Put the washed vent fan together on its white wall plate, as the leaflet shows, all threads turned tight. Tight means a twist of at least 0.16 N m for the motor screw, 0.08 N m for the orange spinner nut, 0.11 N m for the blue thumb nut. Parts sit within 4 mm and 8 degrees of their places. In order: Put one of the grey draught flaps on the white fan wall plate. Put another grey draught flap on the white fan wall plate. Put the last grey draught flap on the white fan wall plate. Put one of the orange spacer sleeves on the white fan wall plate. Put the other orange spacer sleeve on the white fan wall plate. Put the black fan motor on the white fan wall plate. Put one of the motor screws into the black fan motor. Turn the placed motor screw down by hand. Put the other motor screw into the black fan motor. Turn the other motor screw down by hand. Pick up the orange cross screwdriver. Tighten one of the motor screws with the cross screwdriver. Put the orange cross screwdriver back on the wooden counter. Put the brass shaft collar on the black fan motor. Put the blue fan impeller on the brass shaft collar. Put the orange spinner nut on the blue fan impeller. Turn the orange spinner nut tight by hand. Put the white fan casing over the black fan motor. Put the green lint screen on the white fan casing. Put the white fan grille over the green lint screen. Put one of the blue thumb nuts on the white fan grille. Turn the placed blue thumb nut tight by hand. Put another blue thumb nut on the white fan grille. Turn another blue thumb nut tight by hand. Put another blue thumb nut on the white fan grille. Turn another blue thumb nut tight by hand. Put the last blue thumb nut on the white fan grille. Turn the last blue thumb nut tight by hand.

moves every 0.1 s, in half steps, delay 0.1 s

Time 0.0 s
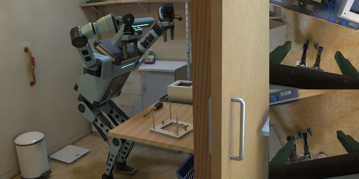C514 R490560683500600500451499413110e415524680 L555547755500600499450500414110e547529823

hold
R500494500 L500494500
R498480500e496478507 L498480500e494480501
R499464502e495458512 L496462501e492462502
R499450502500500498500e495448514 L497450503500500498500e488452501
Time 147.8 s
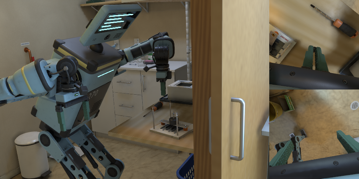C514 R439592498500600500444500417110e365559499 L529602610499600500519500598007e538540688

L488508422500406498500
L489510418500408500500
L489514408500408500500
L487520402500410498500
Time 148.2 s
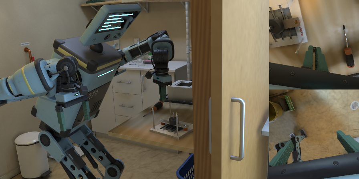C514 R439592498500600500444500417110e365559499 L526604590499600501444499583007e534537665

L488538414500428498500
L489556435498450499500
L494558462498474499500
L498548484
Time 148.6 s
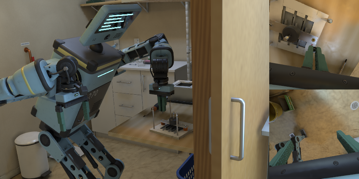C514 R439592498500600500444500417110e365559499 L524613576500600500417500556007e531540652

L501528496
L500512500
hold
hold
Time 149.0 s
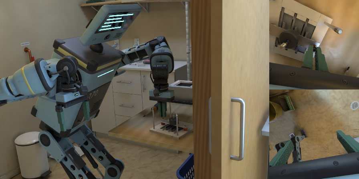C514 R439592498500600500444500417110e365559499 L524618575500600500416500555007e531544649

L498502500
L498504500
L498508500
L500508500
L500510500
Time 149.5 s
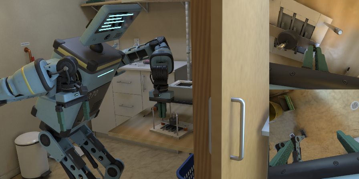C514 R439592498500600500444500417110e365559499 L524620575500600500416500555007e531545649

L500510500
hold
hold
hold
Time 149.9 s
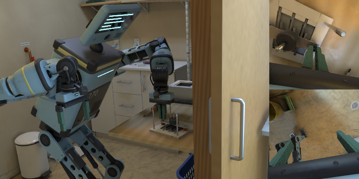C514 R439592498500600500444500417110e365559499 L524621575500600500416500555007e531545649

L500506500
L500512500
hold
hold
L500504500500548502500
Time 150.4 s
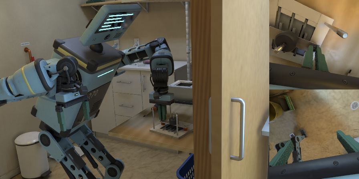C514 R439592498500600500444500417110e365559499 L524622575500600500416501555007e531546649

L500502500500596502500e505514503
L500502500500614500500
L500502500500616500500
L500502500500616500500
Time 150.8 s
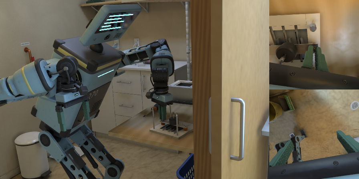C514 R439592498500600500444500417110e365559499 L524622575500600500458500591007e532548650

L500502500500618502500
L500502500500618502500
L500502500500618500500e502510501
L500502500500616500500
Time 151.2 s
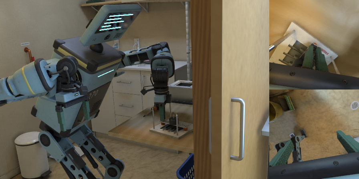C514 R439592498500600500444500417110e365559499 L524622575500600500551500586007e533552650

L500502500500618502500
L500502500500616502500
L500502500499618502500
L500502498499618502500
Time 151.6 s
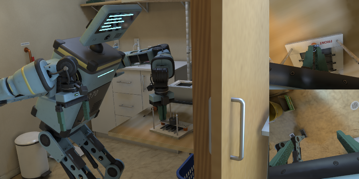C514 R439592498500600500444500417110e365559499 L524622575500600500596500528007e534554651

L500502498500618502500e500506502
L500502498500616502500
L500502498500616502500
L500502498500618502500
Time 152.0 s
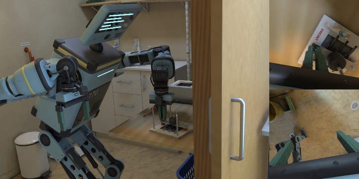C514 R439592498500600500444500417110e364558499 L524622575500600500577500436007e534557651

L500502498499618502500
L500502498499618502500
L500502498500616502500
L500502498500616500500e500502498
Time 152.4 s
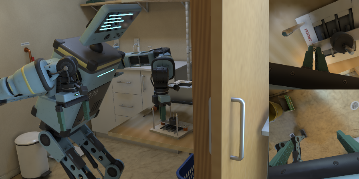C514 R439592498500600500444500417110e364558499 L524622575500600500512500401007e535559651

L498502499500618500500
L498502499500618502500
L498502499500616502500
L498502499500616502500
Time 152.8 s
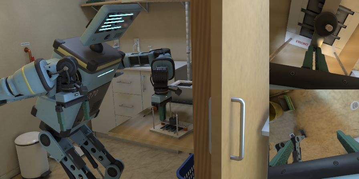C514 R439592498500600500444500417110e364559499 L524622575500600500432500427007e535560651

L498502499500610502500
L498502499500570502500
hold
hold
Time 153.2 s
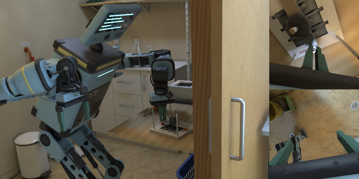C514 R439592498500600500444500417110e364559499 L524622575500600501401500489007e535562651

L498502500498500500500
hold
hold
L498502499500500502510
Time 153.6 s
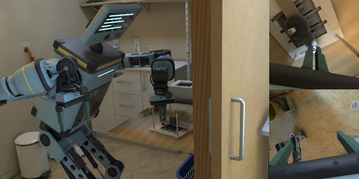C514 R439592498500600500444500417110e364559499 L524622575501600500400501492007e535562651

L498502499500500502507
hold
hold
hold
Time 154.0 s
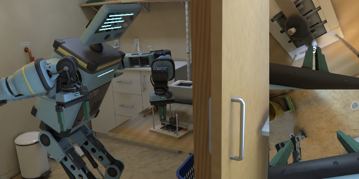C514 R439592498500600500444500417110e364559499 L524622575500600500400500492007e535562651

L500502500
L500502500500490500500
L500500500500452500500e500492498
L500498502500410500500
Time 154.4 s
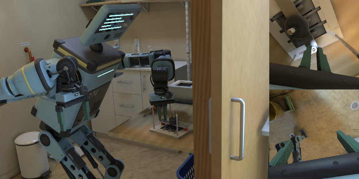C514 R439592498500600500444500417110e365559499 L524622575500600500401500485014e535561651

L500496502500388500500
L502496501500384500500
L502500500502382500500
L500500500501384498500e497488497
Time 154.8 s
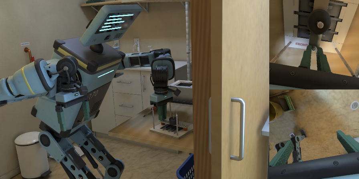C514 R439592498500600500444500417110e365559499 L524621575500600500434500425014e535560651

L500500500500384498500
L500500500500384498500
L500500500500386500500
L500498500500386500500
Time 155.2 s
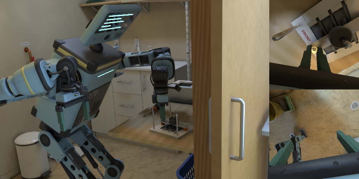C514 R439592498500600500444500417110e365559499 L524622575500600501524500403014e534558651

L500500500500382500500e498484500
L500500500500384498500
L500500500500384498500
L500502500500384500500
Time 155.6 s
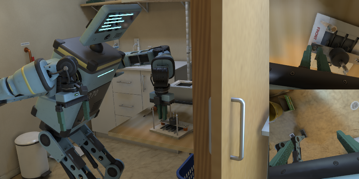C514 R439592498500600500444500417110e364559499 L524621575500600500584500446014e534556651

L500500500500384500500
L500498500500386498500
L500498500500384498500
L500500500500384500500e497484497
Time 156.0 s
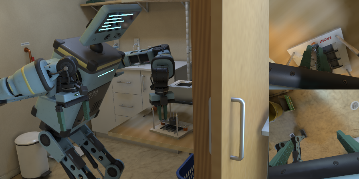C514 R439592498500600500444500417110e364559499 L524621575500600500596500528014e534554651

L500502500500384500500
L500502500500384500500
L500504500502384500500
L500502500502392500486
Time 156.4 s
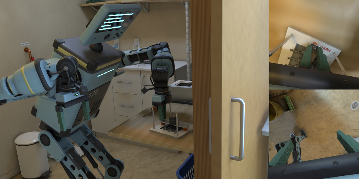C514 R439592498500600500444500417110e364558499 L524622575500600500532500595014e533551650

L500500500500432498500
hold
L500500500500496500500
L500500500500508500500e498494500
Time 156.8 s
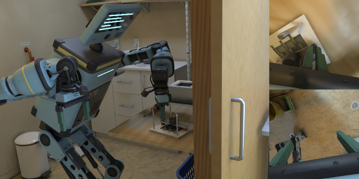C514 R439592498500600500444500417110e364558499 L524622575500600500491500600008e533550650

L500502500500548500500
L500502500500590502500
L500502500500612502500
L500502500500618502500
